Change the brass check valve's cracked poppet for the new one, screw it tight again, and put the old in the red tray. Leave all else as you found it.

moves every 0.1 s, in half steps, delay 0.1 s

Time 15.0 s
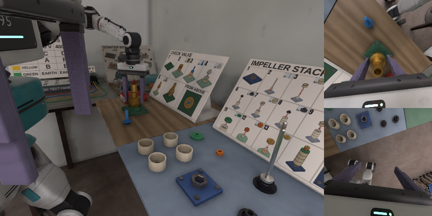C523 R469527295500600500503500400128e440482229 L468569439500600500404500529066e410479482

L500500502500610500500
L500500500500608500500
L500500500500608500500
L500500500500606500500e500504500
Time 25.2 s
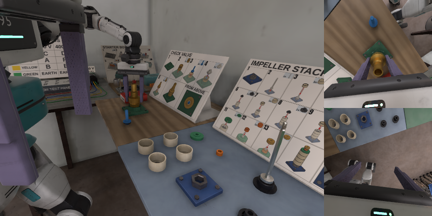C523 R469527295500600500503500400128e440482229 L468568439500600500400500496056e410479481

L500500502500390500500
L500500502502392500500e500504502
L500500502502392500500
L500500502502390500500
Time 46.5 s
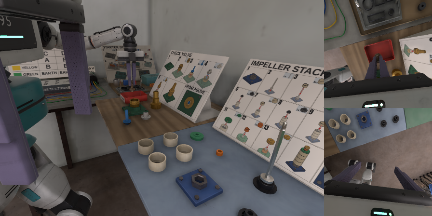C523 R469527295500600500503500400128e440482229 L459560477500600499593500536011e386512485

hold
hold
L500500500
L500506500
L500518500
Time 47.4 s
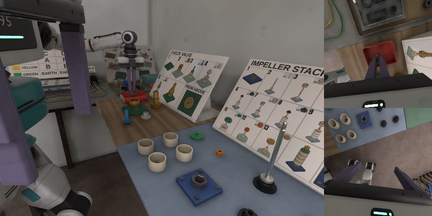C523 R469527295500600500503500400128e440482229 L458568478500600500593500536011e385514485

L500512500
hold
hold
hold
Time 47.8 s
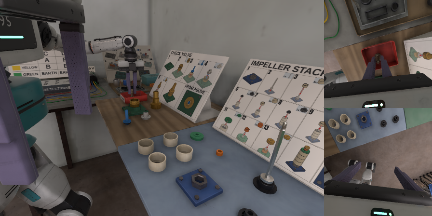C523 R469527295500600500503500400128e440482229 L459571478500600500593500536028e385515484

hold
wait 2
L500490500
L500476500
L500462500
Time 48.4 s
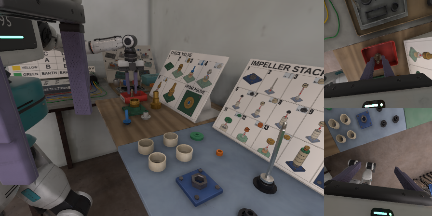C523 R469527295500600500503500400128e440482229 L459570478500600500593500536028e385515484

L501454494
L503460466500504500500
L506472436500510500504
L509482414500512500500
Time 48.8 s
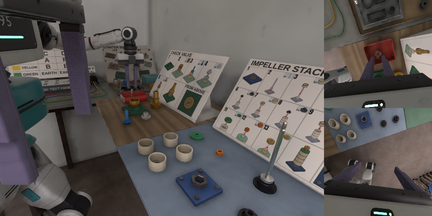C523 R469527295500600500503500400128e440482229 L459562474500600500594500535028e386511485

L510488402500512500500e530352505
L509494395498512500500
L510498390496512499500
L512500390496512499500
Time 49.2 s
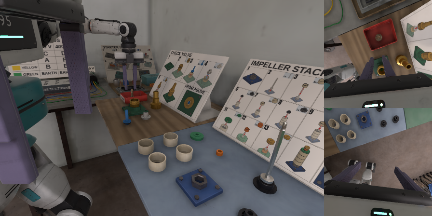C523 R469527295500600500503500400128e440482229 L461559454500600502596500526032e394483485

L511500388496512499500
L511500388496512499500
L512502390496512499500
L511504394498514500500e580464444
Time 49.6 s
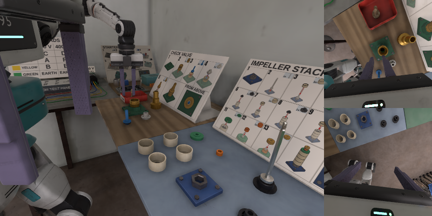C523 R469527295500600500503500400128e440482229 L463559430499600501598500518032e411463475

L510506402498514500500e573482449
L508510420496512499500e559492458
L505514440496512499500e544496467
L503514466
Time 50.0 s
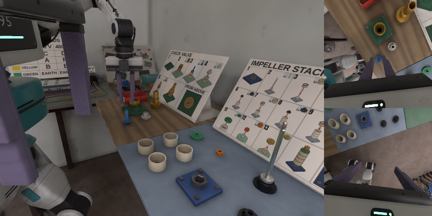C523 R469527295500600500503500400128e440482229 L465560410499600502600501508032e427457463

L503512488
hold
L500502500
hold
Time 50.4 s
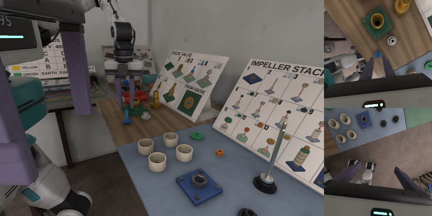C523 R469527295500600500503500400128e440482229 L465562406500600501600500505032e431457460

hold
L500508500
L500518500
L498532500
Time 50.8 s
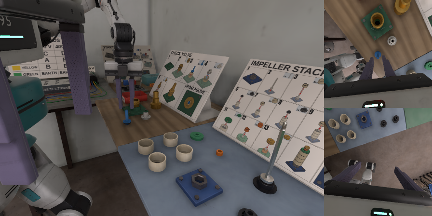C523 R469527295500600500503500400128e440482229 L465564406500600500600500505032e431458461

L498542500
L500536500
L502524500
L500512500
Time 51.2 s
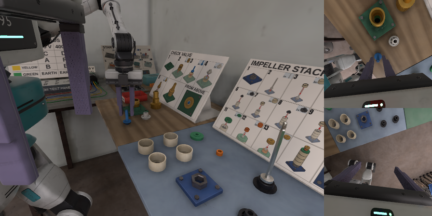C523 R469527295500600500503500400128e440482229 L465571405500600500600500505032e435460459

hold
hold
L500500500500500500468
hold
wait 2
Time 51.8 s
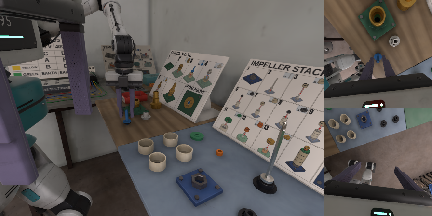C523 R469527295500600500503500400128e440482229 L465572405500600500600500505031e436461459

hold
hold
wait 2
L500492500
L500480502
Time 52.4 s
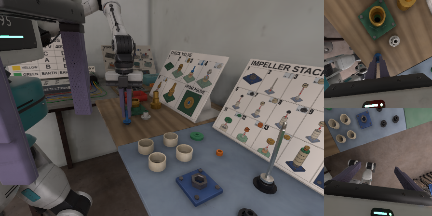C523 R469527295500600500503500400128e440482229 L465572405500600500600500505011e436461459

L501460506
L501444513
L502436535
L505438561e433506551
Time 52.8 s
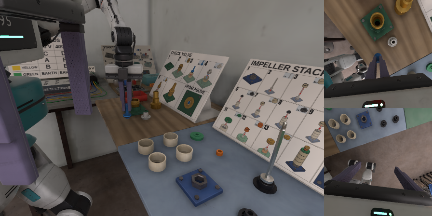C523 R469527295500600500503500400128e440482229 L465564407500600500600500505011e431458461

L507456581500500500500
L508476592
L508490592
L508500586
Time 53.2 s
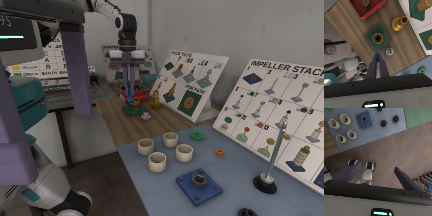C523 R469527295500600500503500400128e440482229 L466554423500600499600500505011e415462473

L507512569
L506518548
L502520527
L500518508
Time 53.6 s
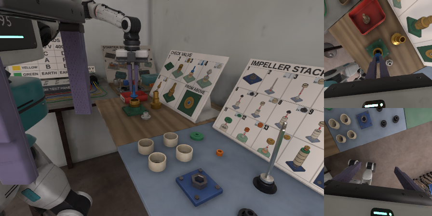C523 R469527295500600500503500400128e440482229 L468556438500600499600500505011e408468479

L500516500
L500516500
L500516500
L500512500
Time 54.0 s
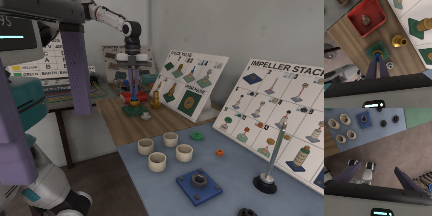C523 R469527295500600500503500400128e440482229 L468559439500600500600500505011e408469479

L500506500
hold
hold
L500506500
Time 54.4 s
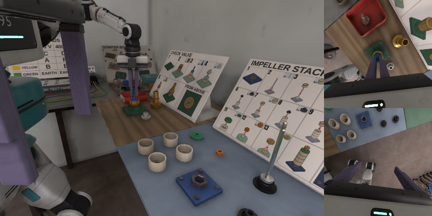C523 R469527295500600500503500400128e440482229 L468561439500600500600500505011e409470479

L500512500
L500518500
L500520500
L500514500
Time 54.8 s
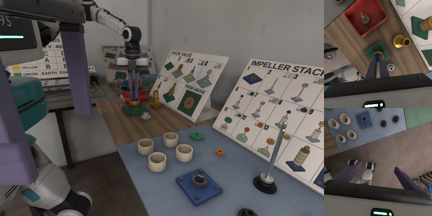C523 R469527295500600500503500400128e440482229 L468564439500600500600500505011e410470479

hold
hold
L500500500500500500518
hold
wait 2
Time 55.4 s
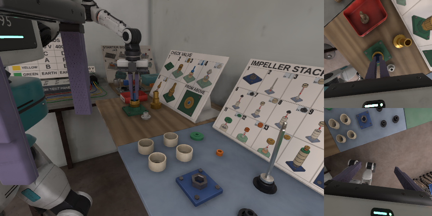C523 R469527295500600500503500400128e440482229 L468565439500600500600500505011e410470479

hold
hold
L500498500
L500490500e495504503
L500478500e491502504
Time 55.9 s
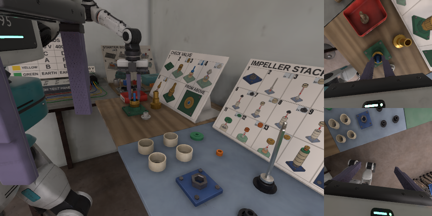C523 R469527295500600500503500400128e440482229 L468565439500600500600500505029e410470479

L500462500e487498503
L503452497
L515456481
L531468464500500500512
